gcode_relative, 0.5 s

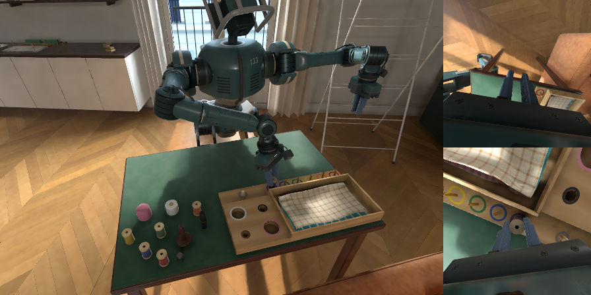R 473 25 50, 20 14 -97, 58 -81 0, 26. L 320 424 184, 1 1 -100, 100 1 1, 16. Base. Camera 1037 -274 666, -78 16 -61, 23 97 -3

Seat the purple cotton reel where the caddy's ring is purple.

T1 G91 G1 X0.0 Y-0.1 Z-0.3 A0.0 B0.0 C0.0 S41.4
